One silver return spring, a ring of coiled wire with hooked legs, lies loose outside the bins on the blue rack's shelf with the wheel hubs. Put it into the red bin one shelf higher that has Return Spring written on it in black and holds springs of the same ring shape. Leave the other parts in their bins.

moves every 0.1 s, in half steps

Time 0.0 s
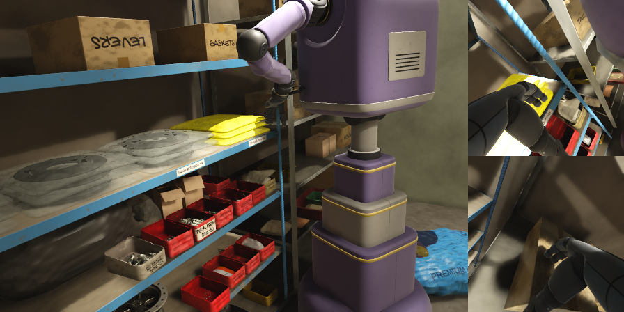C515 R560536691500600500451499587083t517489604i526592607m507592607e639477704 L539563606500600499549499413082t517511604i526408607m507408607e514490525

R504498499 L502498500t500499500i500501500m500501500
R514496509 L503500495502498501500t500489501i500512500m500512500
R530494522500500502500 L501506487
R549492533501500504500 L501510479505496503500t500486501i500511500m500511500
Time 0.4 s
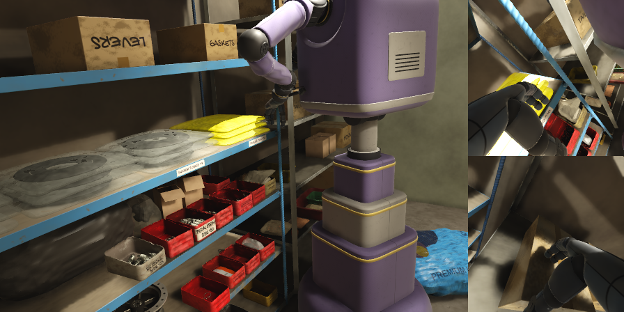C515 R564535695499600501451499587083t517489604i526592607m507592607e642477706 L539564604499600501550501413067t517501605i526419607m507419607e515489524

R568492541500498508500 L500514475507492504500t500487500i500511500m500511500
R586488539499496515500 L499520471507490504500t500488500i500512500m500512500
R598482530499494521500 L499524469508490506500t500495500i500506500m500506500
R596474516496492528500 L496526468508490506500t500496500i500505500m500505500
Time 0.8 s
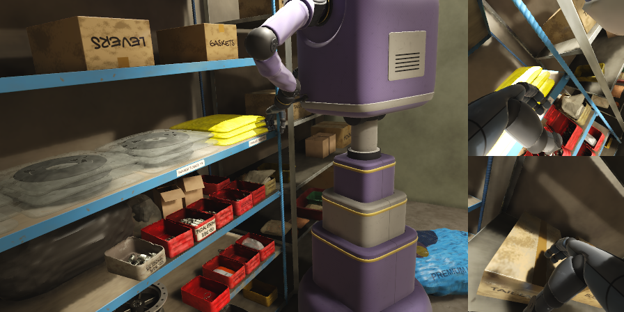C515 R582532702486599500449493585083t517489604i526592607m507592607e664475714 L538569598495600506556508417044t517489606i526429607m507429607e521489519

R587466504491490531500 L496526468510490506500t500496500m500501500
R575462496487490532500 L495526470510492506500t501486498i500510498m500505499
R565460495485490532500 L495526472508492506500t500496499i500505499m500503499e533508482
R556460493485488530500 L495528472508490506500t500503500i500499500m500499500e534512486
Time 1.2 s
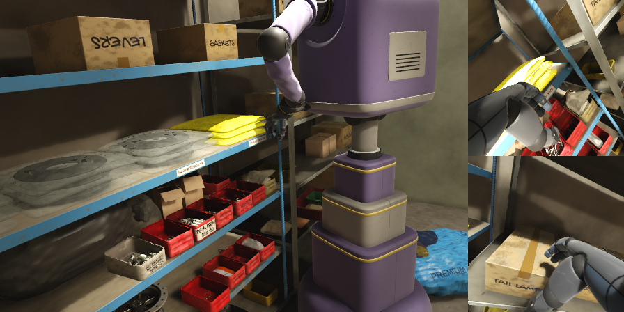C515 R597524701463592488444488582083t517489604i526592607m507592607e694474713 L536575592490599513561516422031t517481605i526435606m507435606e529490514

R551460492484488528500 L495530472508490506500i500497501m500497501
R549458490482488529500 L493530473508492506500
R549458490480488529500 L493530473508492506500
R547460491480488529500 L492530475508492506500
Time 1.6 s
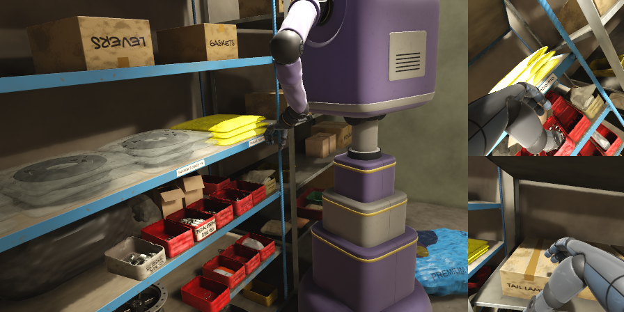C515 R607515699446579472440486578083t517489604i526592607m507592607e716471705 L535582587484597518565524427039t517487605i526432607m507432607e537493511

R547460491483488531500 L492532475508490506500
R547460491483488531500e573490445 L492532475508490506500
R547462491483486531500e561492446 L492532477506492509500
R545464491485488530500e550484453 L491532480506492509500
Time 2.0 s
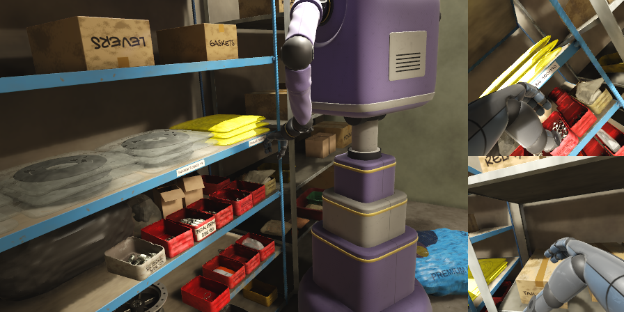C515 R618506697432560457436481575083t517489604i526592607m507592607e732469693 L533589582477595522568532433039t517487605i526432607m507432607e545498510

R546464493487490532500 L491532480506492507500
R546464495490488533500 L491532480506492507500
R549466496492488533500 L491534480506492507500
R553470497493488532500 L491534482506492507500
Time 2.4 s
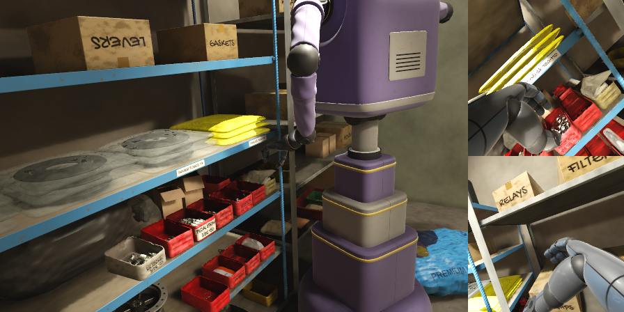C515 R628498696424539448436470571083t517489604i526592607m507592607e741465684 L530597578471592525570538439039t517487605i526432607m507432607e549503513

R553472499496490534500 L489530482506494507500
R551474500498490535500 L492528483505494505500
R552478502503490536500 L492526485505494505500
R550480504504490534500 L493522487503494505500
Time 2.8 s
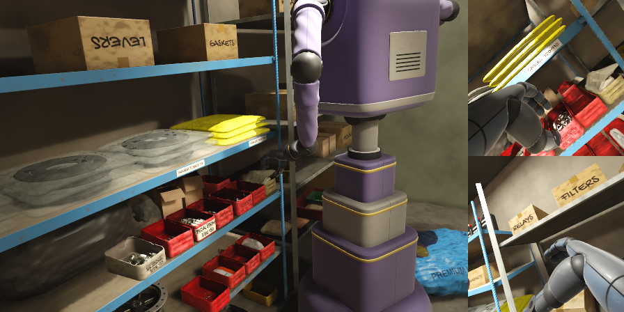C515 R640493697420518442441454566083t517489604i526592607m507592607e744464679 L529603575466590528570544444039t517487605i526432607m507432607e552509516

R547484505506492532500 L493520489503496503500
R538488505509494527500 L494516493503496503500
R530490505509496520500 L497512495
R521492503506496515500 L497508495500498502500
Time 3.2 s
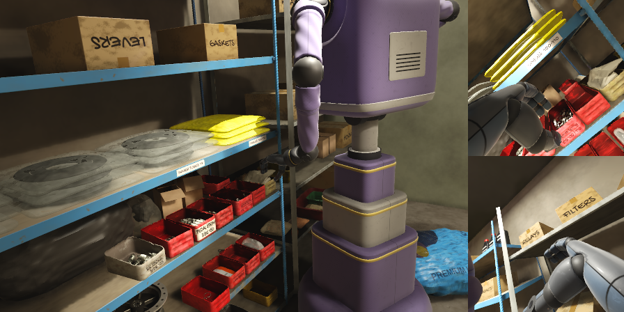C515 R648491698420507440449440561083t517489604i526592607m507592607e744464679 L528607573463589528571546446039t517487605i526432607m507432607e553512519

R515494501505498511500
R508496500503498505500 L500500498
hold
hold
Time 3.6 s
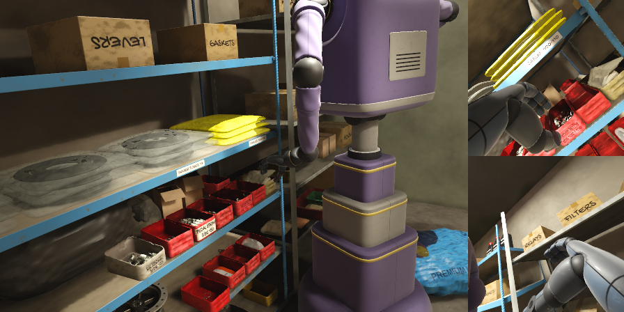C515 R650490698421505439450437559083t517489604i526592607m507592607e744464679 L527607573463588528571547447039t517487605i526432607m507432607e553513519

hold
R500498498
hold
R499496496 L500498498
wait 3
R500500498 L500500498
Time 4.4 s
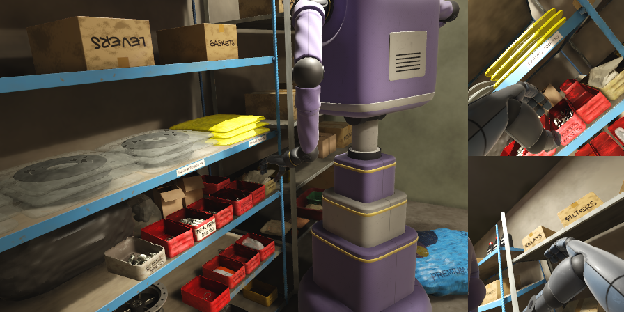C515 R650490698421505439450437559083t517489604i526592607m507592607e744464679 L527607573463588528571547447039t517487605i526432607m507432607e553512519

R500504498e500506500 L500504498e498506500
R500512500e500514500 L500512500e494514501
R500518500e500520502 L500520500e492522502
R500526498e500526502 L500526500e495528503
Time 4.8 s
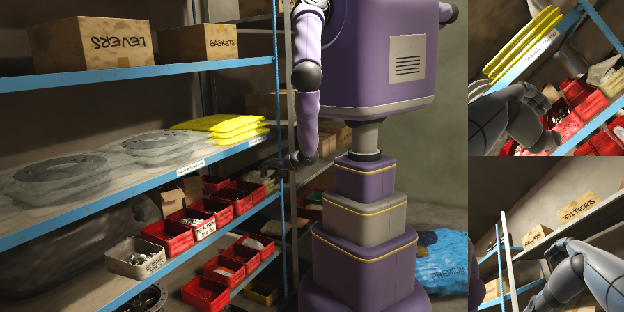C515 R650493698421505439450437559083t517489604i526592607m507592607e744467680 L527610573463588528571547447039t517487605i526432607m507432607e552515519

R500532498e500532502 L498532499e495534503
R500538498e499538502 L498538499e495540505
R500544498e497540505 L500544498e496544507
R500546498e496540507 L501548498e496546509
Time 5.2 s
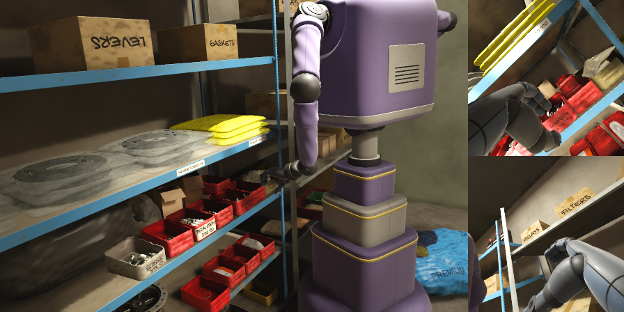C515 R650503698421505439450437559083t517489604i526592607m507592607e744475680 L527620573463588528571547447039t517487605i526432607m507432607e551524521

R500544500e497540505 L502544500e498544509
R500538500e499538502 L500538500e497540505
R500536498e499536502 L500536498e497538503
R500538498e499536502 L500538498e495538503
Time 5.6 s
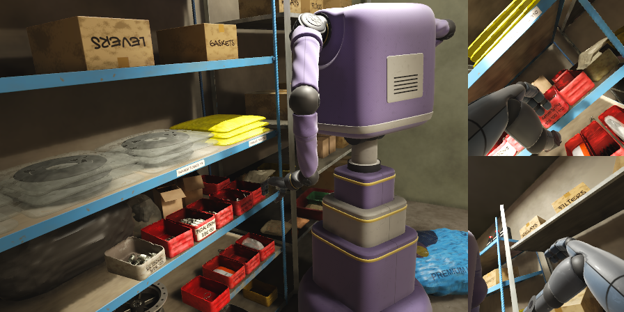C515 R650513698421505439450437559083t517489604i526592607m507592607e743484681 L527630573463588528571547447039t517487605i526432607m507432607e551533522

R500538498e499538502 L500538500e495540505
R500538498e499538502 L500540500e497540505
R500540500e499538504 L500542498e498540507
R500540500498500500500e497536505 L501540498e497538505
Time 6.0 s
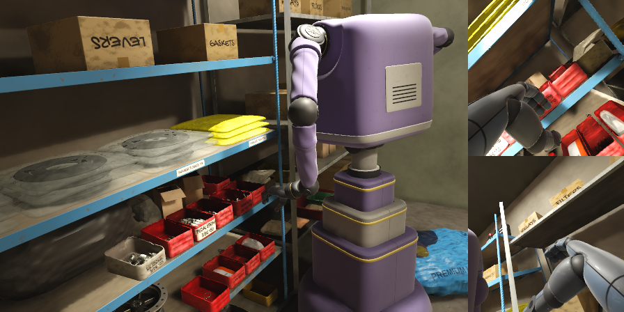C515 R649522699421505439450437560083t517489604i526592607m507592607e743492682 L527639573463588528571547447039t517487605i526432607m507432607e550542523

R500538498e497536505 L501540498e495540505
R501538498e499536502 L500538498e495540505
R500536498e499534502 L498536499e495536505
R500536498e499532504 L500536500e495536505
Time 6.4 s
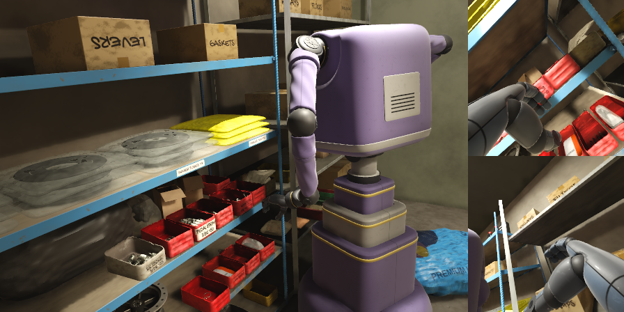C515 R649531698421505439450437560083t517489604i526592607m507592607e742500683 L527648573463588528571547447039t517487605i526432607m507432607e549550524

R500540498e497534505 L500540500e496540507
R500540498e497536505 L500540498e496540507
R500540498e497534505 L501542498e498540509
R501538498e497532505 L501540498e498540509
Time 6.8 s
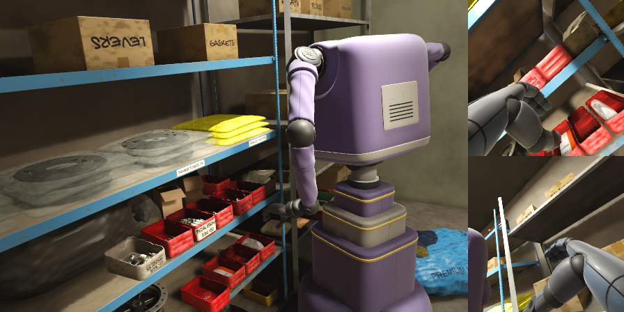C515 R649540699421505439450437560083t517489604i526592607m507592607e742508684 L527657573463588528571547447039t517487605i526432607m507432607e548559526

R501536498e497532505 L502538500e496536507
R500534498e497532505 L500536500e493536506
R500538498e498532507 L498538499e494538508
R500542498e496534507 L500542498e496540509
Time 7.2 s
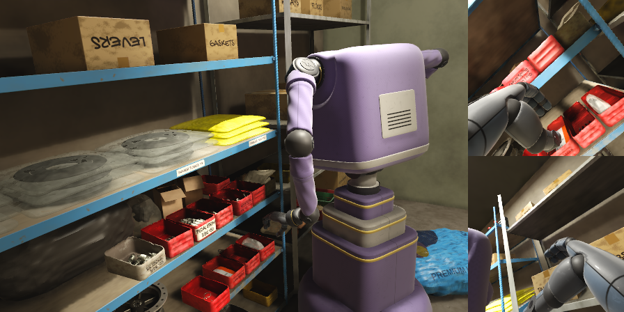C515 R649549699421505439450437560083t517489604i526592607m507592607e741515686 L527666573463588528571547447039t517487605i526432607m507432607e547568528

R501540498e496534507 L502542500e496542509
R501542498e496534507 L501544498e495542512
R500540498e494532510 L500542498e495540512
R500538498e494530510 L500538498e496538509
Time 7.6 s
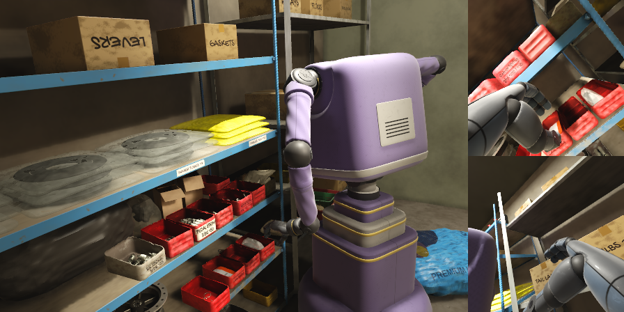C515 R649559699421505439450437560083t517489604i526592607m507592607e740523688 L527675573463588528571547447039t517487605i526432607m507432607e546577530

R501538498e494530510 L500540500e494538510
R501538498e494532510 L500540500e495540512
R500538498e494530510 L500538498e495538512
R500534498e492528510 L500536498e494536510
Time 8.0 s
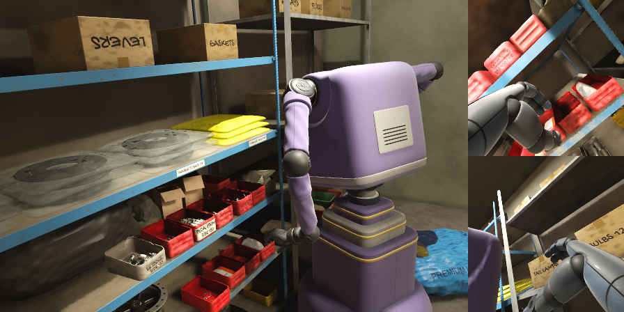C515 R649568699421505439450437560083t517489604i526592607m507592607e738529690 L527684573463588528571547447039t517487605i526432607m507432607e545586533

R501538498e493530512 L500540500e495540512
R501540498e491530513 L500540500e493542514
R501536496e491526513 L500536500e493538512
R501528496e490520511 L500530498e492532508
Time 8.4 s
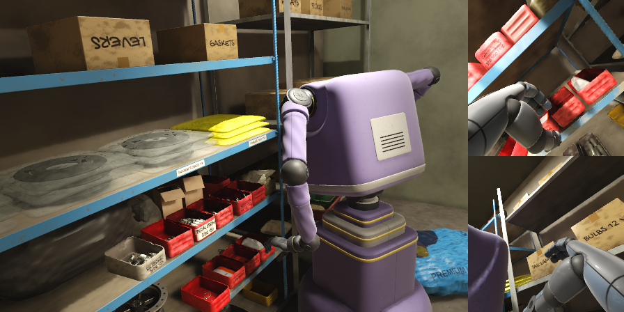C515 R650576698421505439450437560083t517489604i526592607m507592607e736536692 L527693573463588528571547447039t517487605i526432607m507432607e544595535

R500520498e492516508 L500524500e491526506
R500514498e494512508 L500518500e493520506
R501508496e495506505 L500510500e495512505
R501502496502500500500 Le497506503
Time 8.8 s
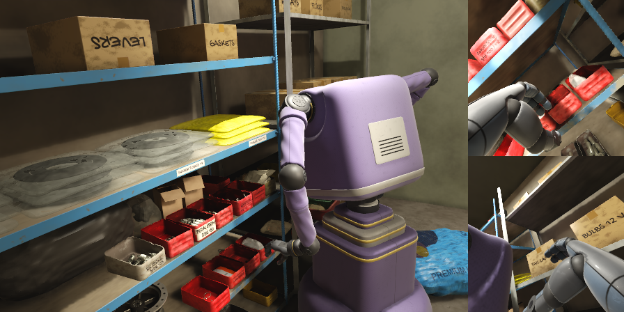C515 R650579698421505439450437560083t517489604i526592607m507592607e735537694 L527696573463588528571547447039t517487605i526432607m507432607e542599536

hold
hold
hold
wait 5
L488500511499500502500
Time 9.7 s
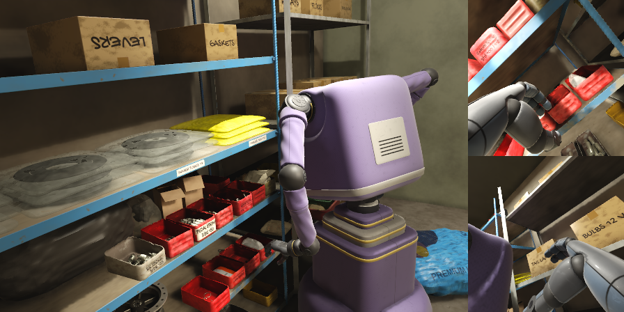C515 R650579698421505439450437560083t517489604i526592607m507592607e735537694 L527696573463588528571547447039t517487605i526432607m507432607e542599537

L474500527497500505500
L460502538496500507500
L454506546494500510500
R501498498 L449512552494500510500
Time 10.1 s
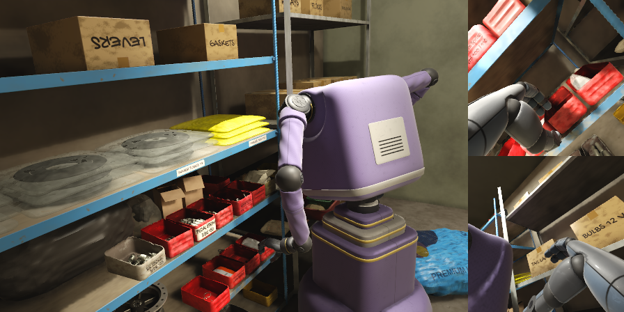C515 R649579698421505439450437560083t517489604i526592607m507592607e735538694 L519697581458587525568548445039t517487605i526432607m507432607e539601539

L447520554496500509500
L452532547498502511500
L461540536498502511500
L475544525499500506500
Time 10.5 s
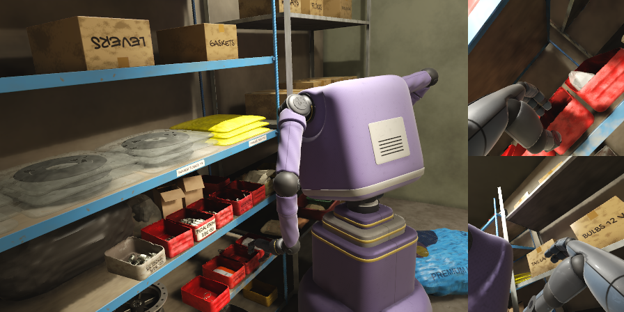C515 R650579698421505439450437560083t517489604i526592607m507592607e735537694 L509704591452584524563552443039t517487605i526432607m507432607e538609548

L485540514501500504500
L491530506503500503500
L496522501
L498512500
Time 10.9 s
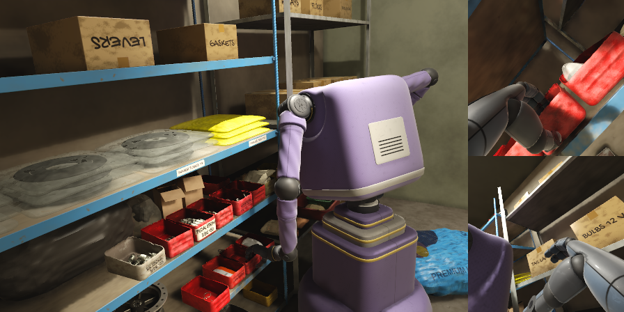C515 R650579698421505439450437560083t517489604i526592607m507592607e735537694 L506712594450583525562555444039t517487605i526432607m507432607e540616557

hold
hold
hold
Lt500494501i500506500m500506500
hold
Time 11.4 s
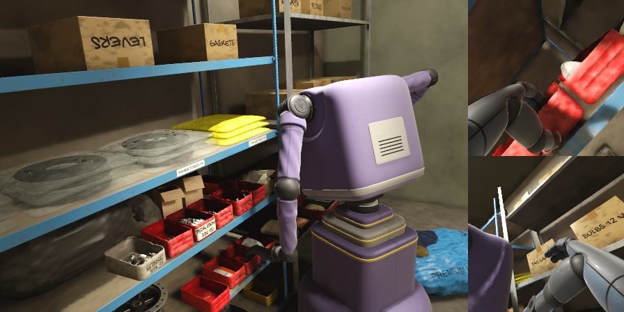C515 R650579698421505439450437560083t517489604i526592607m507592607e735537694 L506712594450583525562555444037t517486606i526433607m507433607e540617557

Lt500495500i500506500m500506500
Lt500495500i500506500m500506500
Lt500495500i500506500m500506500
Lt500495500i500506500m500506500
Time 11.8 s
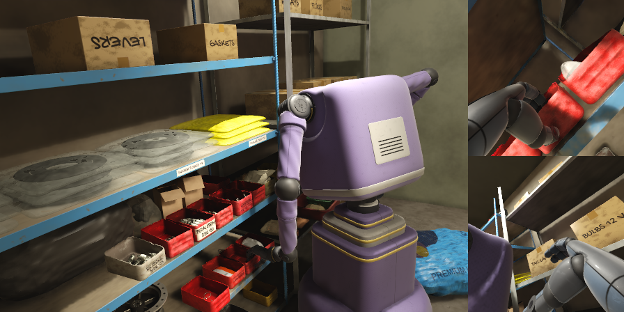C515 R650579698421505439450437560083t517489604i526592607m507592607e735537694 L506712594450583525562555444022t517479606i526442607m507442607e540617557

Lt500495500i500506500m500506500
Lt500494500i500506500m500506500
Lt500494500i500506500m500506500
Lt500494500i500506500m500506500
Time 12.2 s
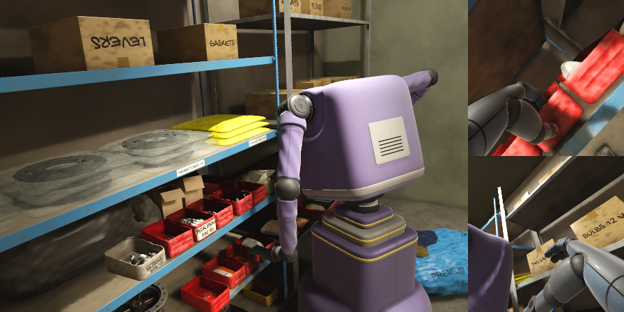C515 R650579698421505439450437560083t517489604i526592607m507592607e735537694 L506712594450583525562555444008t517473606i526449607m507449607e540617557

Lt499494500i500506500m500506500
Lt499493499i500505499m500505499
Lt500495498i500503498m500502499
Lt501493497i500503497
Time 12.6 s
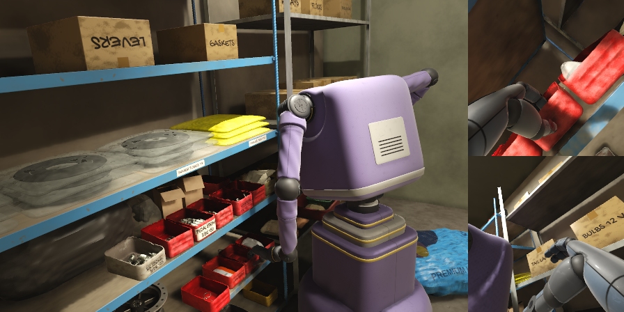C515 R650579698421505439450437560083t517489604i526592607m507592607e735537694 L506712594450583525562554444002t517470607i526453607m507453607e540617557

L500496498i500503498
L500488500m500502499
L499476502t500494498
L493466506498502500500
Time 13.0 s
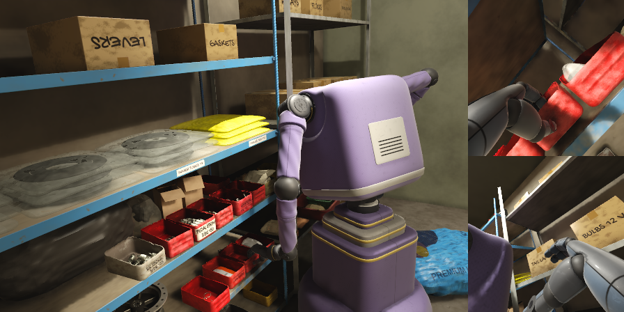C515 R650579698421505439450437560083t517489604i526592607m507592607e735537694 L506710594450583524562554444002t517470606i526452607m507452607e539615554

L486458512
L474458521500504498500
L464464529499508496500
L457474535498510499500
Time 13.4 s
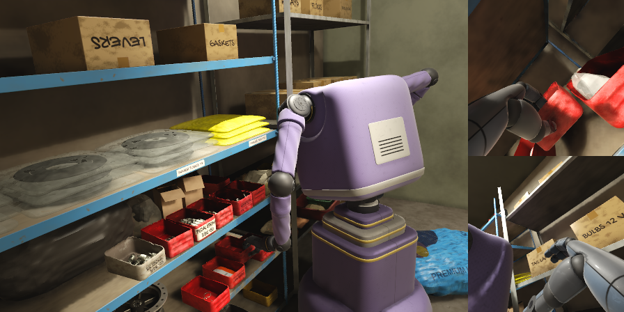C515 R650579698421505439450437560083t517489604i526592607m507592607e735537694 L501702598452584525561552441002t517470606i526452607m507452607e533608548

L453482536498510499500
L451488536498510499500
L455494534498510499500
L462496530500508498500
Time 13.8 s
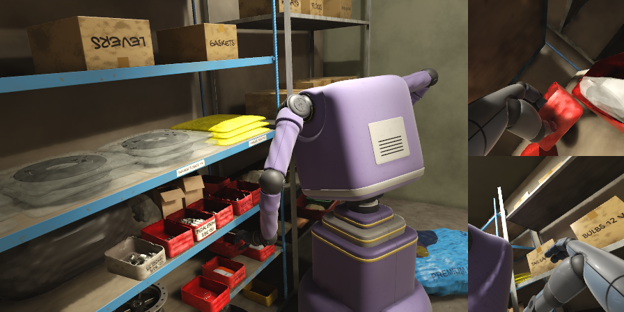C515 R650579698421505439450437560083t517489604i526592607m507592607e735537694 L490700606455585526557550435002t517470606i526452607m507452607e525606550

L469496524500506498500
L478498518498504499500
L484498512498504500500
L493496506500502500500
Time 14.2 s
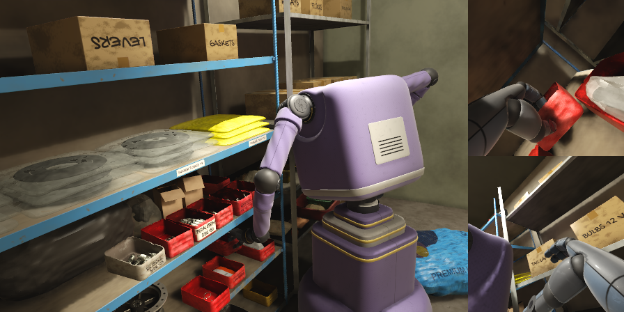C515 R650579698421505439450437560083t517489604i526592607m507592607e735537694 L485700611457586527555549432002t517470606i526452607m507452607e521606553

hold
hold
L500498498
hold
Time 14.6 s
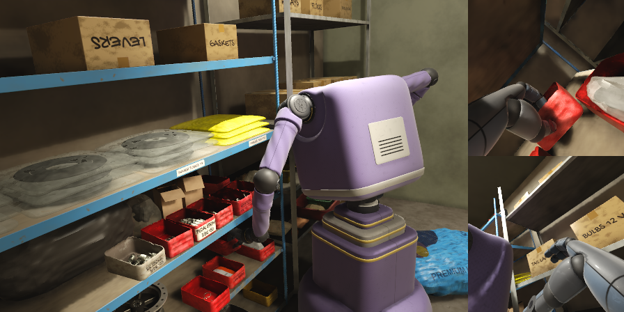C515 R650579698421505439450437560083t517489604i526592607m507592607e735537694 L485700611457586527555548432002t517470606i526452607m507452607e521606553

L500498500t501494498e514506497
Le527510493
Le531510492
L502498500e529510493
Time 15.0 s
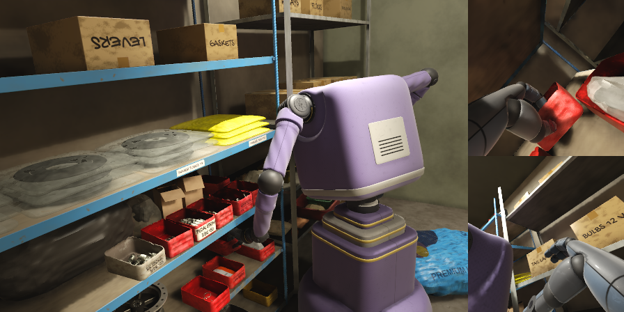C515 R650579698421505439450437560083t517489604i526592607m507592607e735537694 L485700611457586527555548432002t517470605i526452607m507452607e525607552

Le526510496
hold
hold
hold
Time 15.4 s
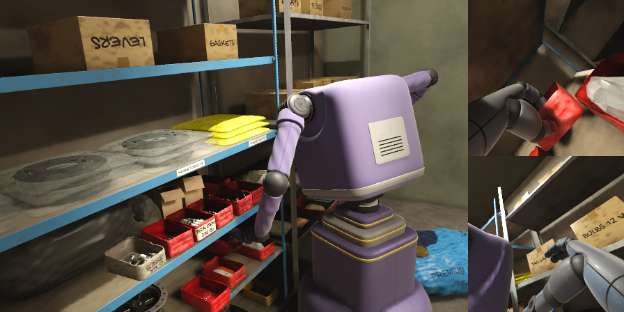C515 R650579698421505439450437560083t517489604i526592607m507592607e735537694 L485700611457586527555548432002t517470605i526452607m507452607e529609551

hold
L498500500497500497500
L499504502492500492500
L499506504487498489500
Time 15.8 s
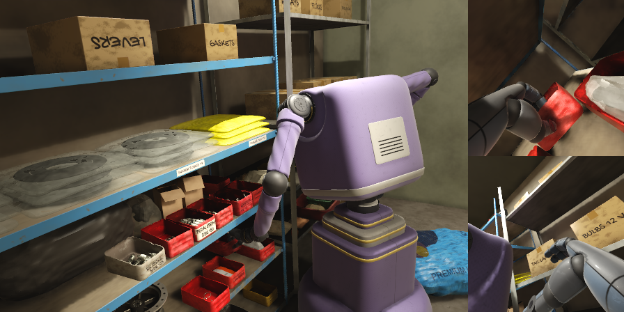C515 R650579698421505439450437560083t517489604i526592607m507592607e735537694 L485701611460588524557545431002t517470605i526452607m507452607e528608551

L499506504487498489500
L499504504489498488500
L497504505489500490500e513506501
L499504504492500492500
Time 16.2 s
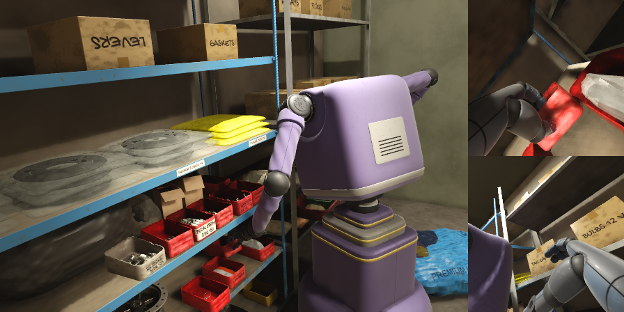C515 R650579698421505439450437560083t517489604i526592607m507592607e735537694 L484702612467593515561533428002t517470605i526452607m507452607e530609550

L500502502495500495500
L500498500498500499500
L500498500
Lt501495499i500504498
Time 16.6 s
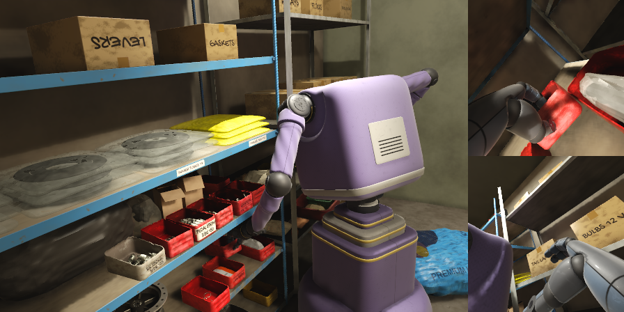C515 R650579698421505439450437560083t517489604i526592607m507592607e735537694 L484703613469594512562529427001t517470605i526452607m507452607e531609551

hold
hold
L505498497500498498500t501496499i500503499
L509498494
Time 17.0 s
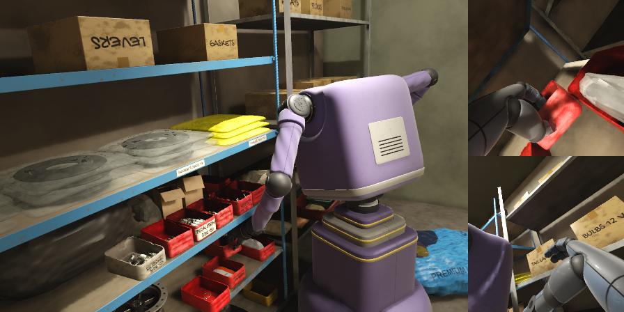C515 R650579698421505439450437560083t517489604i526592607m507592607e735537694 L484703612470595511562529427002t517470606i526453606m507453606e532609550

L516498488498498499500
L522496480498496499500
L528496473497492497500
L536496469497492497500i500502499
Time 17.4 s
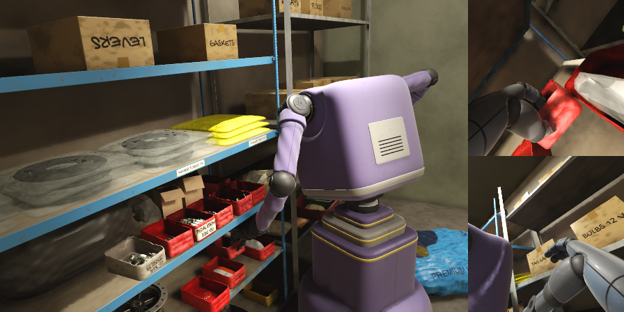C515 R650579698421505439450437560083t517489604i526592607m507592607e735537694 L489703608471595508565526429001t518470606i526453606m507453606e535608547

L543496465497492497500
L544496463495490497500
L546496460495490495500
L546496460497492497500
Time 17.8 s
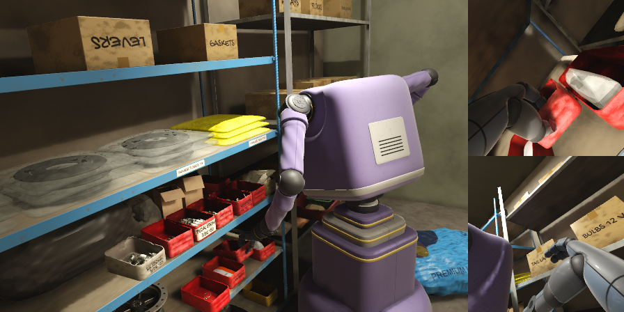C515 R650579698421505439450437560083t517489604i526592607m507592607e735537694 L499702600474597503571521433001t518470606i526453606m507453606e542605542

L544496461497494497500
L546496460497494497500
L544496463498494499500
L541498465500494498500e519486485
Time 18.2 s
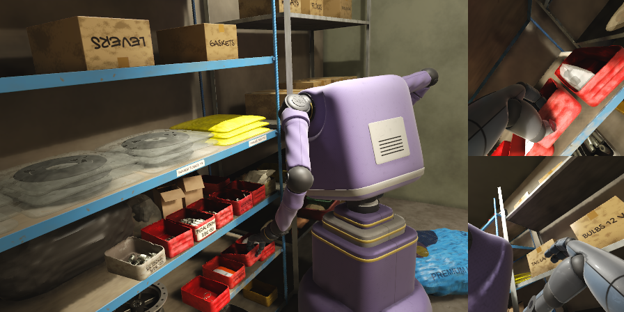C515 R650579698421505439450437560083t517489604i526592607m507592607e735537694 L509701592476597500574519436001t518470606i526453606m507453606e549602538

L536500471500496498500
L529498475500496498500
L524498480
L515498486
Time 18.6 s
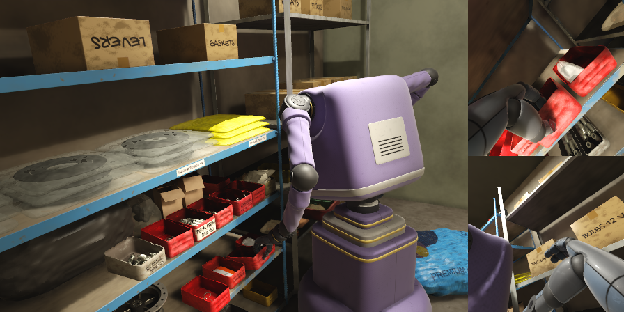C515 R650579698421505439450437560083t517489604i526592607m507592607e735537694 L515701586477597499577517438001t518470606i526453606m507453606e552599535

L508500492
hold
hold
hold
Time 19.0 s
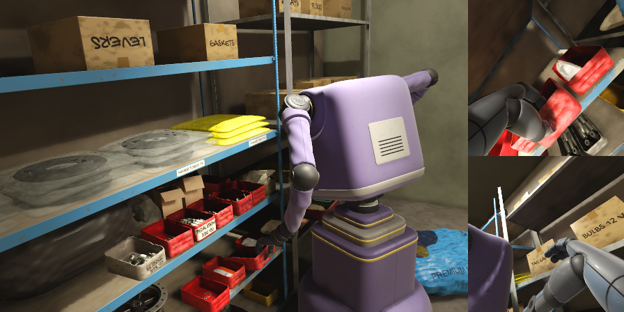C515 R650579698421505439450437560083t517489604i526592607m507592607e735537694 L516702585477597499577517438001t518470606i526453606m507453606e552599535

L500496498501500504500t500495499i500503499
L501494498506500509500
L503492497509502512500
L501492498512502516500
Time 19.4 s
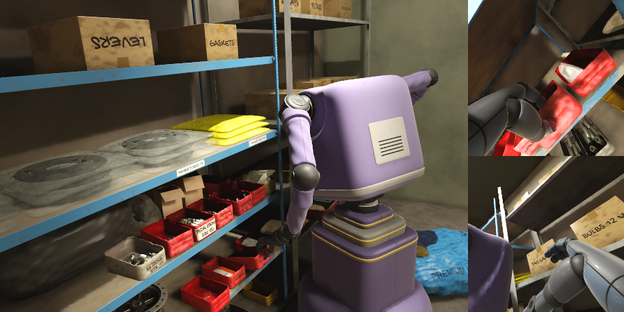C515 R650579698421505439450437560083t517489604i526592607m507592607e735537694 L517700585470595504575526439002t517470606i526452607m507452607e553599535

L496490499515504521500i500504498m500502499
L491490504518504522500
L476492518517504521500
L459498533514504517500
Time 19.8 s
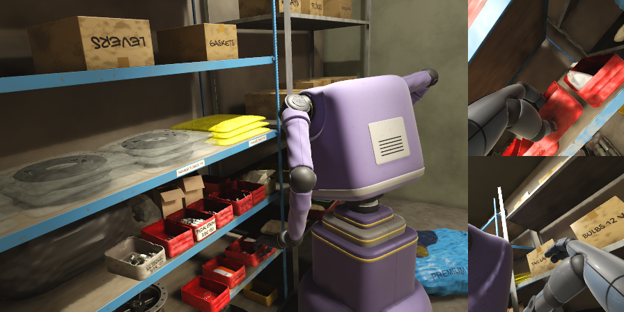C515 R650579698421505439450437560083t517489604i526592607m507592607e735537694 L512699589456588517567544441002t517470606i526453607m507453607e551602538

L447502544509502510500
L438504548
L434506549
L436510548502500501500
